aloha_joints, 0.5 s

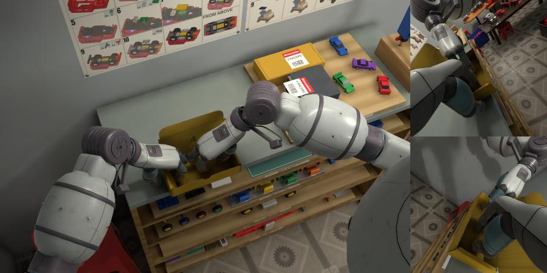R joints 72 27 -57 102 70 -69 -41, 646 73 822, 15 4 -99, -10 100 3, 24, tips 21 38 151, 29 81 153, 6 83 154. L joints 55 48 -32 107 81 -76 -50, 631 214 825, 6 1 -100, -11 99 0, 31, tips 21 -40 153, 30 -93 155, 6 -90 154. Torso joints 444. Base. Camera 62 267 1863, 53 -16 -83, -28 -96 0
[0.958, 0.836, -0.555, 1.874, 1.419, -1.335, -0.871, 0.26, 0.021, -0.040, 0.153, 0.030, -0.093, 0.155, 0.006, -0.090, 0.154, 1.257, 0.474, -0.991, 1.785, 1.227, -1.208, -0.712, 0.20, 0.021, 0.038, 0.151, 0.029, 0.081, 0.153, 0.006, 0.083, 0.154, 0.444, 0.000, 0.000, 0.000]

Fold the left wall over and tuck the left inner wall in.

[0.964, 0.834, -0.559, 1.870, 1.415, -1.339, -0.869, 0.20, 0.022, -0.048, 0.153, 0.030, -0.093, 0.155, 0.005, -0.090, 0.154, 1.252, 0.472, -0.999, 1.775, 1.217, -1.205, -0.719, 0.25, 0.022, 0.033, 0.153, 0.030, 0.084, 0.154, 0.006, 0.084, 0.154, 0.443, 0.000, 0.000, 0.000]
